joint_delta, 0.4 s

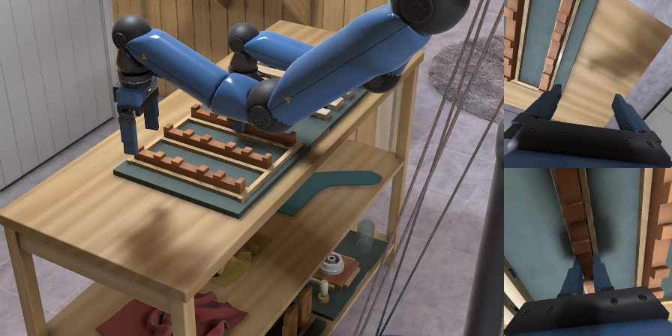R joints 6 14 87 0 -98 8, 525 -262 44, 3 -1 -100, 24 97 0, 21. L joints -15 40 69 0 -109 15, 633 70 177, 0 0 -100, 0 100 0, 94. Torso joints 745. Base. Camera -2 1337 999, 25 -80 -54, -96 -30 -1

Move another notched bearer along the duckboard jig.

R499503497498496500515 L500499503500498500500 B500500500
